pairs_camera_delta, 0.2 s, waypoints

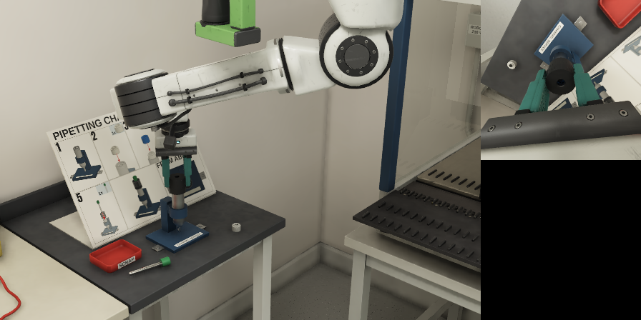R -151 48 1600, 0 92 40, -99 6 -13, 39. Base. Camera 840, 0 -92 -40

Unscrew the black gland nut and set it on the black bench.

position x=+0 y=+1 z=+0 rotation rx=+0.0 ry=-28.0 rz=-12.1 grip=-10 | base forward=+0 left=+0 turn_left=+0.0
